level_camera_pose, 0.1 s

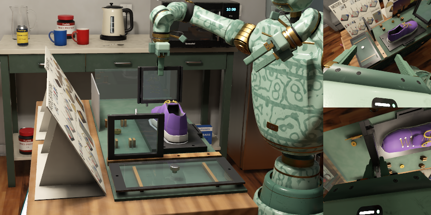R 6 440 1939, 0 100 -1, 20 -1 -98, 16. L 285 314 1522, -77 63 11, 40 35 85, 110. Base. Camera 647, 1 29 96, 100 -3 0
R502610735500600499520499402016 L571578630423563511540535585110 B500500500

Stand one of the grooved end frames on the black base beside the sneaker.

R502616735500600499520500402000 L571578630423563510540535585110
